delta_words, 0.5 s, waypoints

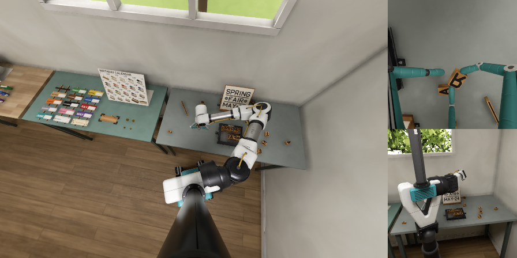R 47 1074 437, 0 100 0, -79 -1 61, 43, tips 0 -27 171, 25 13 172, -26 13 173. Base. Camera 1123, 0 93 36, 100 0 0

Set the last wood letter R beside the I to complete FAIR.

R right 197 down 2 near 64 ccw 22 tipleft 1 close 15t500500500i496499499m504499499 B500500500
